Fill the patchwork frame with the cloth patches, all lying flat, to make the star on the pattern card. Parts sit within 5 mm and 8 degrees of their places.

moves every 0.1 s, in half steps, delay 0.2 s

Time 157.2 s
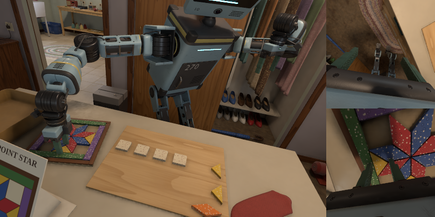C532 R415641381501600500500500600043e420559453 L629567462500600500415500447110e679544511

R557480494500486500500
R587486493500478500500e504500496
R609488492500472500500e505502488
R621492489500470498500e510500475
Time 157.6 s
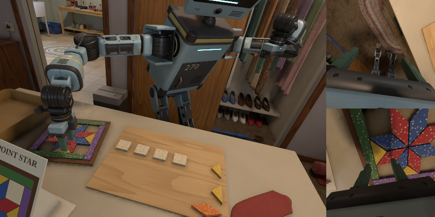C532 R423635380501600500493500600051e420559455 L629567462500600500415500447110e679544511

R627498490500468498500e515496461
R629500490500468500500e522494452
R629500492500468500500e526492444
R631500490500466498500e533492436
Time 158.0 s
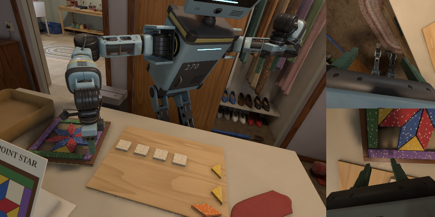C532 R449634379501600500470500595051e422558450 L629567462500600500415500447110e679543511

R631502492502466498500
R629500492502468500500
R631498490500468500500
R631500490500466498500
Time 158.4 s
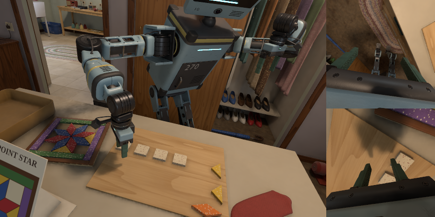C532 R477634377501600502448499585051e429557437 L629567462500600500415500447110e679544511

R629500492500468498500e574486425
R629500492500468500500e586486426
R631498490500466500500
R629500494502468498500
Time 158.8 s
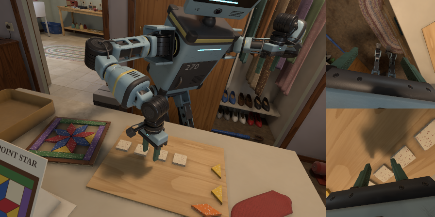C532 R505633376500600502429499570051e443555421 L629567462500600500415500447110e679544511

R629500492500468498500
R631498490500466500500
R627502492500468500500e613500461
R625504492500470498500
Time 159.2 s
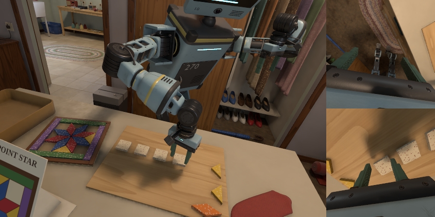C532 R533633374500600502414499550051e464554407 L629567462500600500415500447110e679543511

R617508493500470498500
R597514495500474500500
R577516496500480500500
R550514496500488500500
